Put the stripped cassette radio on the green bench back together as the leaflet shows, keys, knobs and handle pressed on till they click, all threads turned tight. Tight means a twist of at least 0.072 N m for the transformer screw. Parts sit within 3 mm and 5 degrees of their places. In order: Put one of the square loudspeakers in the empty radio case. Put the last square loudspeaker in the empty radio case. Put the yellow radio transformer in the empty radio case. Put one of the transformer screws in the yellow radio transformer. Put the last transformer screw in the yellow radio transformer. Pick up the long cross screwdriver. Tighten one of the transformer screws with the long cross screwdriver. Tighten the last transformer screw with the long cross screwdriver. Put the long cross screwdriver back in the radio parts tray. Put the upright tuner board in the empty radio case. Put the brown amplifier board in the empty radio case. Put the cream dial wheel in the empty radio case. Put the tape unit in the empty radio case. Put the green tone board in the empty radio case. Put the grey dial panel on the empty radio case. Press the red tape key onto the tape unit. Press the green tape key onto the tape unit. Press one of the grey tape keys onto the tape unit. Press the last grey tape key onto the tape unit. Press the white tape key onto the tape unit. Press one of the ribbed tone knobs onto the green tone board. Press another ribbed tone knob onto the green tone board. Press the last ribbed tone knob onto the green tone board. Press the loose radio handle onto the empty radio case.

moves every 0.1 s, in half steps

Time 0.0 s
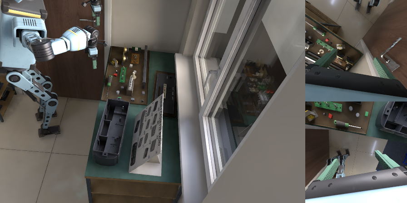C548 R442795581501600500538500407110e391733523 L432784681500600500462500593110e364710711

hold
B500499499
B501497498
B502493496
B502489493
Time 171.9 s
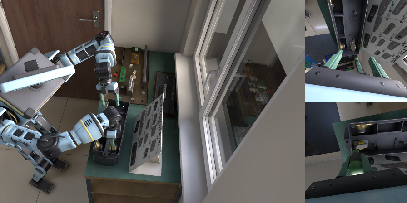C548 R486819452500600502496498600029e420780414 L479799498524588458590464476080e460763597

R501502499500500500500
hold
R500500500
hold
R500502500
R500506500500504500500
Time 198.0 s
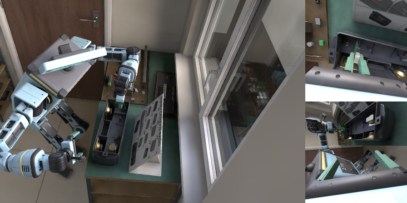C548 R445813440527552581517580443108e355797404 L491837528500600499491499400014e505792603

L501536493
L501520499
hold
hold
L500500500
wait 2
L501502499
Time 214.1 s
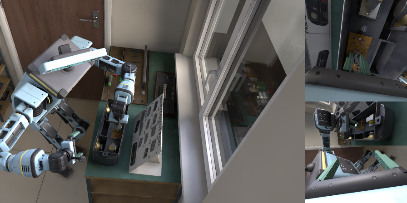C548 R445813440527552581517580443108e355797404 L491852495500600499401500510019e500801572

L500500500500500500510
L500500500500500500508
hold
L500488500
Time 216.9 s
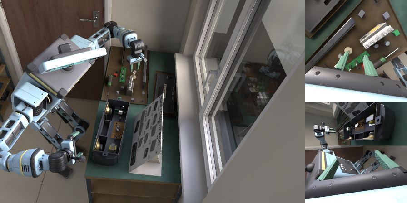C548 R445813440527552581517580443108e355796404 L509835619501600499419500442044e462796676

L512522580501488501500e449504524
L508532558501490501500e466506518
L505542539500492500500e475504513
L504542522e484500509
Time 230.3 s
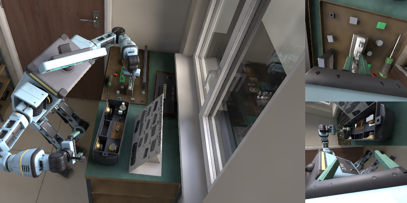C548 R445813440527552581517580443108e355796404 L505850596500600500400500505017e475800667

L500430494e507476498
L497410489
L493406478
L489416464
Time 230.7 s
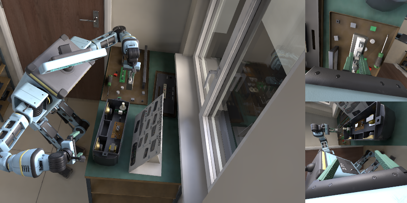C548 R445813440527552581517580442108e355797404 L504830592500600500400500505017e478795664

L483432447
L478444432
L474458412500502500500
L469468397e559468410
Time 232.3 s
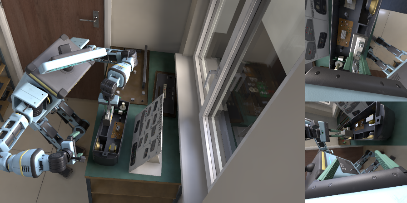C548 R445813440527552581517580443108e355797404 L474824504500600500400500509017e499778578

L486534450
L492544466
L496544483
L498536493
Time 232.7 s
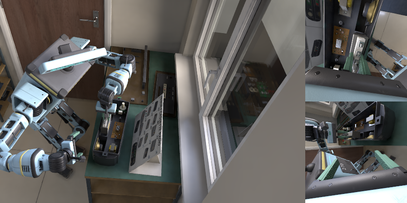C548 R445813440527552581517580443108e355797404 L472832497500600500400500509017e497782570

L500520500
hold
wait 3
L500500500500502500500
L496504502
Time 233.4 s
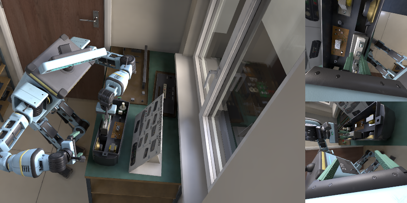C548 R445813440527552581517580443108e355797404 L472834497500600500400500509017e498784570

L493506502
L492506500500502500500
L494506500
L497508500
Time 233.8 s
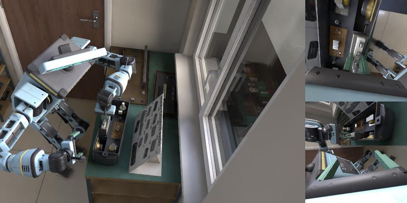C548 R445813440527552581517580443108e355797404 L471836498500600500401500511017e498785570

L499508501
L499506501
L500506500
L500508500
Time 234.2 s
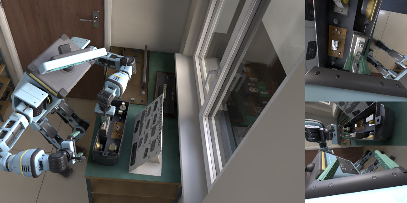C548 R445813440527552581517580443108e355797404 L471838498500600500401500511017e498786570

L500510500
L500510500
L500510500
L500510500
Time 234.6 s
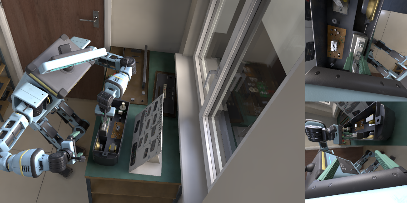C548 R445813440527552581517580443108e355797404 L471840498500600500401500511017e498787570

L500510500
L500508500e500500500
L500508500e500500500
L500510500e500500500
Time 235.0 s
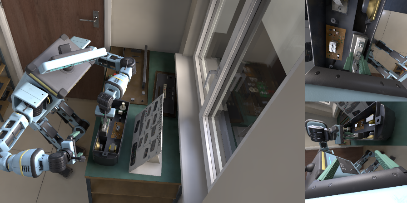C548 R445813440527552581517580443108e355797404 L471842498500600500401500511017e498788570

L500510500
L500508500
L500510500
L500510500
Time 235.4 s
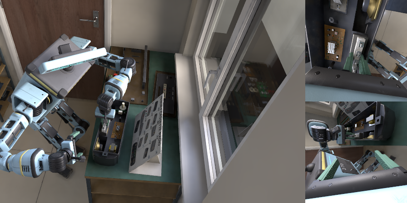C548 R445813440527552581517580443108e355797404 L471845498500600500401500511017e498789570

L500508500
L499508501
L499508501
L500506500
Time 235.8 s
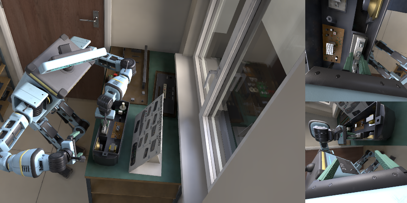C548 R445813440527552581517580443108e355797404 L471847498500600500401500511017e498790570

L500506500
hold
hold
L500498500
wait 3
L500500500500500500510
L500500500500500500507
hold
hold
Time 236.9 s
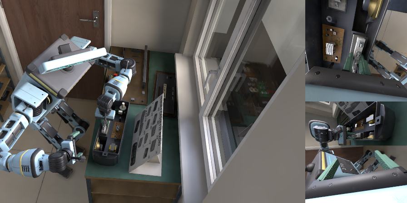C548 R445813440527552581517580443108e355797404 L471847498500600500401500511017e498790570

hold
hold
L500494500
L500480500
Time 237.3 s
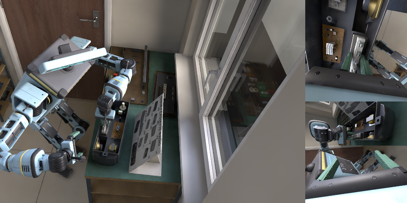C548 R445813440527552581517580443108e355797404 L471847498500600500401500511024e498790570

L501460501
L503434508
L505422518
L507430531
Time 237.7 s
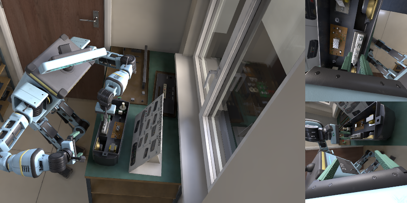C548 R445813440527552581517580443108e355797404 L471834500500600500401500511024e498783572

L511448545500498500503
L518468561
L523484579
L527500599
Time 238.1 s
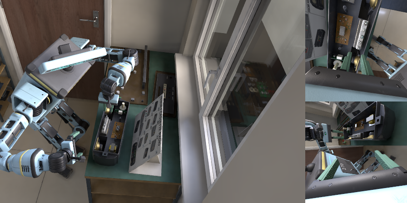C548 R445813440527552581517580443108e355797404 L475826513500600499400500510027e502780585

L529512612500498500504e517508617
L531518619
L532518620501498501500
L532520620501498501500
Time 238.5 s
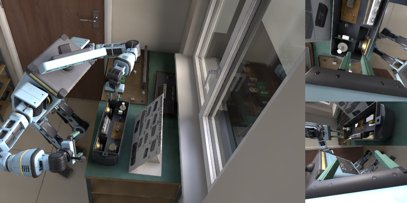C548 R445813440527552581517580443108e355797404 L482829538500600499400500508031e504783612

L532520620501498501504
L532520620501498501500e462522630
L531518621e448518630
L530518620501496499500
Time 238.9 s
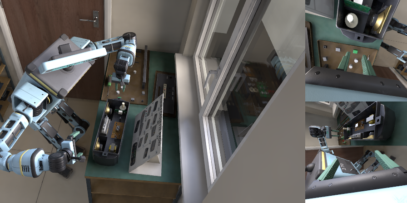C548 R445813440527552581517580443108e355796404 L489833564500600499400500507035e495788641

L528520622501496499504
L527518620
L520518622501498501500
L514518622
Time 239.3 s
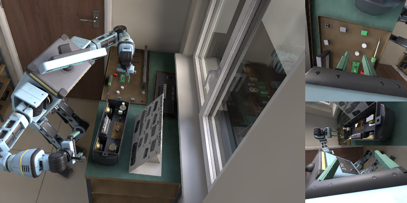C548 R445813440527552581517580443108e355796404 L494838591500600499400500505039e477794665

L507518624501498499504
L497518623501498499500
L487518620500498500500
L481516612500498500500e383512543
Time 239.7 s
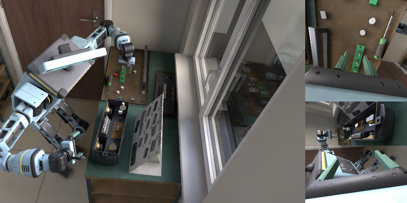C548 R445813440527552581517580443108e355796404 L494842617500600499400500504043e450796681

L481514596e404516527
L487514569503498500500
L492516542501498501503
L495522520
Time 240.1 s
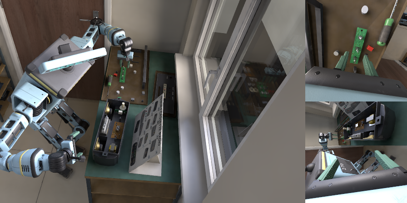C548 R445813440527552581517580443108e355797404 L491845633500600500400500502043e434799685

L498520509
L499512501
hold
hold
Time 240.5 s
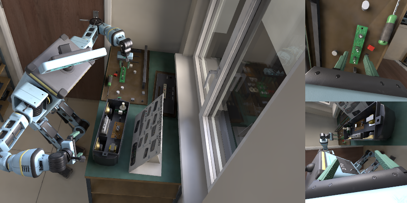C548 R445813440527552581517580443108e355797404 L490848634500600500400500502046e433798685

hold
hold
L499506499500500500493
L497512497501498499482
L494522497
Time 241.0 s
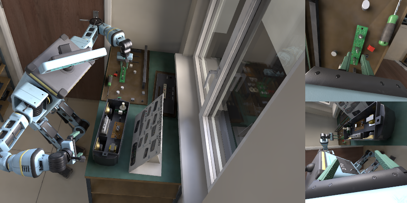C548 R445813440527552581517580443108e355797404 L490850634500600500400500501028e433798685

L494530497
L496536499
L499538499
L500540500
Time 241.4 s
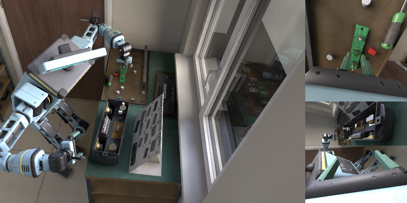C548 R445813440527552581517580443108e355797404 L489858633500600500400500501028e432798685

L500538500
L500534500
L500528500
L500516500e499508501
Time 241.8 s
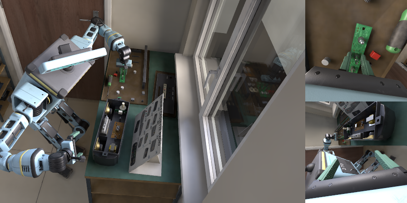C548 R445813440527552581517580443108e355797404 L489865633500600500400500501028e433797685

Le496510502
hold
hold
L500500500500500500480
hold
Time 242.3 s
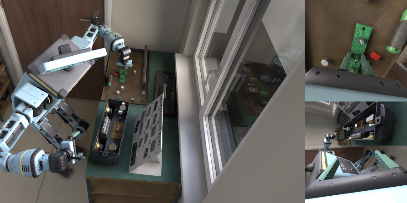C548 R445813440527552581517580443108e355797404 L489865633501600500400501501027e433799685

hold
hold
hold
hold
L500480500
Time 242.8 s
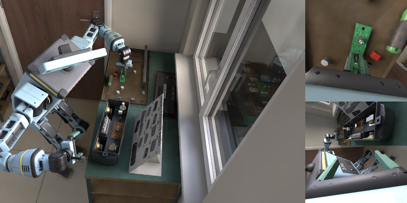C548 R445813440527552581517580443108e355797404 L489864633500600500400500501015e433799685

L500458497
L502438489
L506424478
L509428463
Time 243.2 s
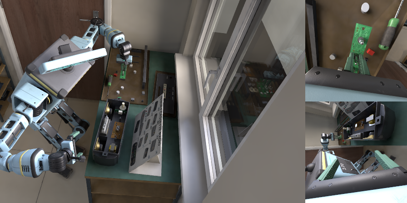C548 R445813440527552581517580443108e355797404 L490852631501600500400501501015e434798685

L510440447
L514454424
L519464407499502501500
L522474391
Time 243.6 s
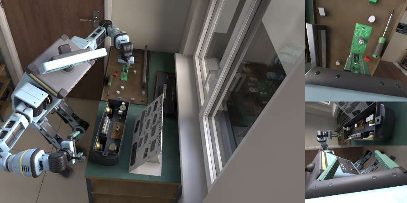C548 R445813440527552581517580442108e355797404 L493841616500600500400500502015e452797680

L523478384500502500500e627486436
L523478378e623480422
L521480377499504499500e612478410
L516482377e602478401
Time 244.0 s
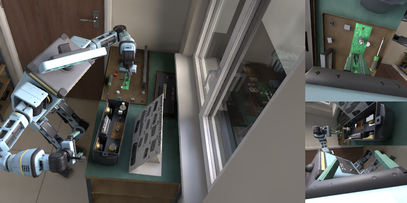C548 R445813440527552581517580443108e355796404 L498836586500600500400500504015e479793663

L513484377e590478393
L509484376499502499500
L504486375499504499500
L499490375
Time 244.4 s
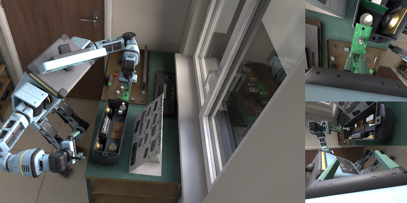C548 R445813440527552581517580442108e355797404 L499833559501600500400501506015e497789639

L496494376500502500500e544484378
L492496377e533482376
L487496376499502499500e520486378
L484498376499504499500
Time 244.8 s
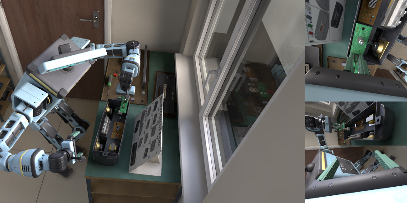C548 R445813440527552581517580442108e355796404 L497832532500600500400500507015e504786612

L482500376499504499500
L480500378
L482500385499502499500
L485506403
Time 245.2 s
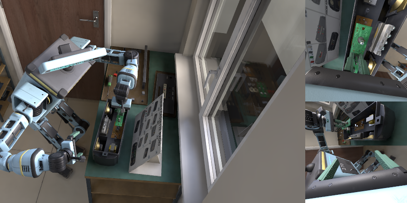C548 R445813440527552581517580442108e355797404 L493832506501600501400501509015e502785585

L489512423499502499500
L493524448
L497536468
L499540483
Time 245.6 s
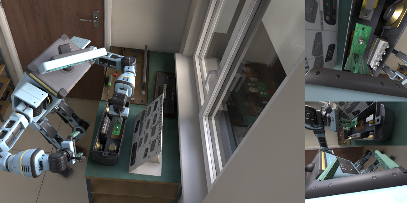C548 R445813440527552581517580442108e355797404 L491838496501600500400501510015e499788573

L501536493
L501522499
hold
L499500501
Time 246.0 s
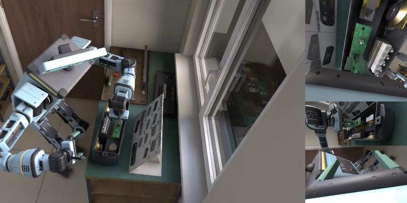C548 R445813440527552581517580443108e355797404 L491842495501600500400501510015e499790572

hold
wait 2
L500502500
L500506500
L497510500
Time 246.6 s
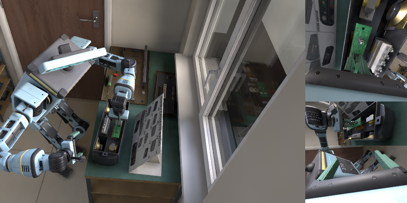C548 R445813440527552581517580443108e355797404 L491842495501600500400501510015e499791572

L497510500
L499508501500502500500
L500508500
L500508500
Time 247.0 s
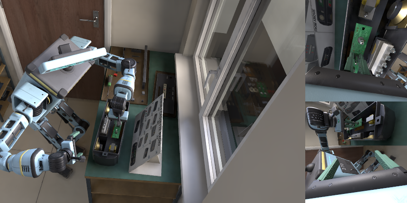C548 R445813440527552581517580443108e355797404 L491844496501600500401501510015e499792572

L500506500
L500508500
L500508500
L500508500
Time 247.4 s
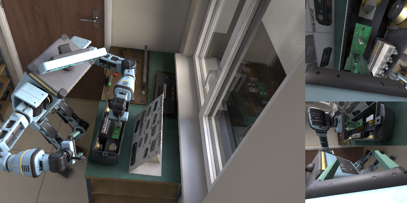C548 R445813440527552581517580443108e355797404 L491846495501600500401501510015e499793572

L500506500
L500506500
L500508500
L500510500
L500500500
hold
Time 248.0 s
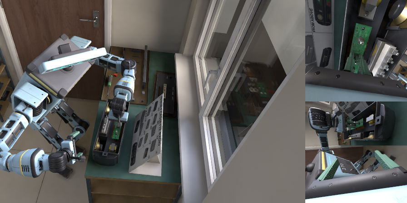C548 R445813440527552581517580443108e355797404 L491847495501600500401501510015e499793572

hold
hold
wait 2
L500500500500500500510
L500500500500500500508
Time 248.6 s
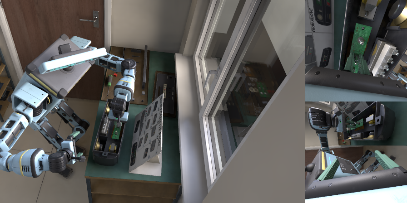C548 R445813440527552581517580443108e355797404 L491847495501600500401501510021e499793572

hold
hold
hold
L500488500
L500470503
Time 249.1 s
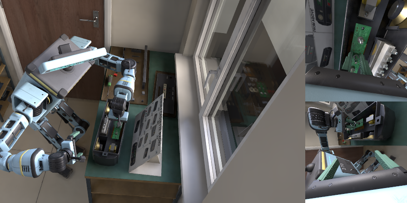C548 R445813440527552581517580443108e355797404 L491845495501600500401501510023e499793572

L503452511
L507440522499500501503
L511444536
L516458552500500500504
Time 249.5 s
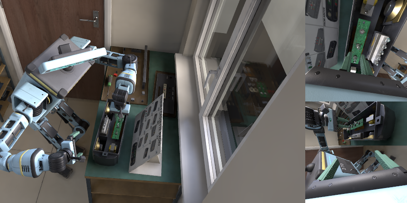C548 R445813440527552581517580443108e355796404 L492833502501600499401501510027e501787577

L522478571
L529494590501500501503
L540506603
L551514608501498501503
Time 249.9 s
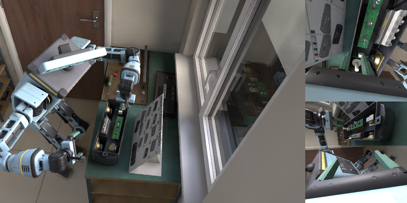C548 R445813440527552581517580443108e355797404 L500832522501600499401501510033e504787595

L564516605
L572516602500500500503e495508602
L578516599
L582516594501500501503
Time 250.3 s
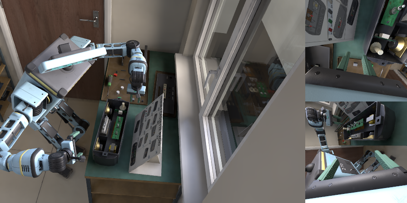C548 R445813440527552581517580443108e355796404 L516836544501600499400501510039e504790618

L585518591
L587516591500498500503
L589516590
L589516590501500499503
